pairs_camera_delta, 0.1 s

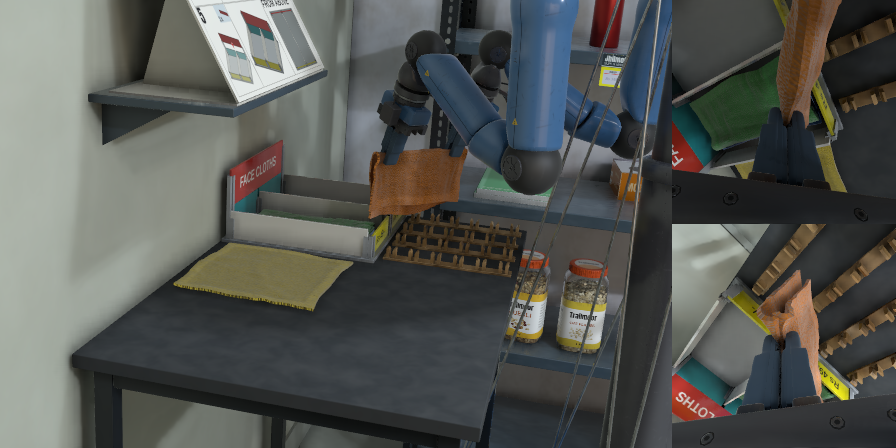R 243 -154 1865, -33 83 45, 55 56 -62, 6. L 103 -131 1762, -27 83 49, 56 55 -62, 5. Base. Camera 1395, 6 -95 -30

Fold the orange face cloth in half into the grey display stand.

R: position x=-16 y=-1 z=-8 rotation rx=-3.7 ry=+4.2 rz=+3.5 grip=-1 | L: position x=-26 y=-7 z=+6 rotation rx=-2.1 ry=+5.4 rz=+2.6 grip=-1 | base forward=+0 left=+0 turn_left=+0.0
